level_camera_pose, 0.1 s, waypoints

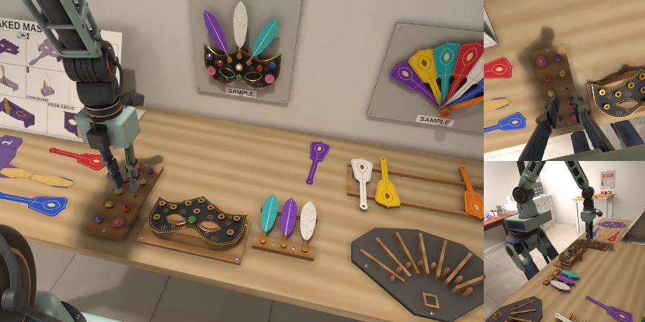R -242 546 528, 0 100 -1, 97 -1 -23, 27. Camera 615, 2 67 74, 100 -3 0
R439636382500600499597499477027

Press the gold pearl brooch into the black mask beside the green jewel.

R432641386501600500597500478027
